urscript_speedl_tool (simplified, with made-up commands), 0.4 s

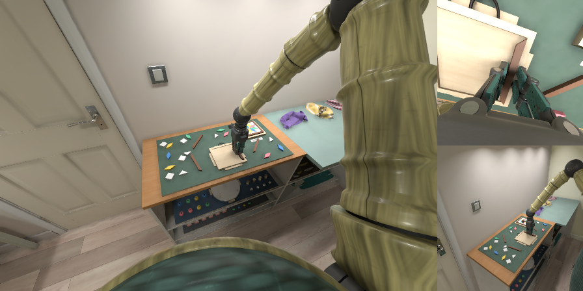R 112 597 611, 0 100 0, 93 0 36, 21. Base. Camera 643, 0 68 73, 100 0 0

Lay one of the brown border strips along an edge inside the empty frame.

speedl(in_tool([0.002, 0.023, -0.051, 0.00, 0.00, 0.12]), a=5)
rq_move(173)
set_base([0.000, 0.000, 0.000])
